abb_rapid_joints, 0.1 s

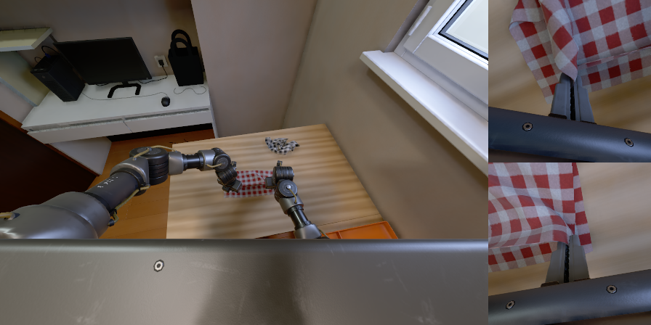R joints 5 -3 -17 83 16 -80 -5, 467 -155 35, 15 3 -99, 9 -100 -1, 2. L joints 54 8 -99 69 -57 -31 116, 458 64 36, 9 -5 -100, -47 -88 0, 2. Torso joints 943. Base. Head 0 58. Camera 120 0 845, 53 0 -85, 0 -100 0
T_ROB_R: MoveAbsJ [5.4,-3.4,-16.5,83.3,16.3,-80.0,-5.0], vmax, fine, tool0;
T_ROB_R: g_MoveTo 2.2;
T_ROB_L: MoveAbsJ [53.8,8.5,-99.2,69.5,-56.8,-30.8,116.2], vmax, fine, tool0;
T_ROB_L: g_MoveTo 2.1;
Set_torso [943.4];
Set_base [0.0,0.0,0.0];
Set_head [0.0,58.1];

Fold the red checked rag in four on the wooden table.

T_ROB_R: MoveAbsJ [3.5,-2.7,-17.8,84.2,17.3,-80.5,-4.3], vmax, fine, tool0;
T_ROB_R: g_MoveTo 4.0;
T_ROB_L: MoveAbsJ [52.5,8.5,-100.1,70.9,-56.6,-32.0,115.6], vmax, fine, tool0;
T_ROB_L: g_MoveTo 4.0;
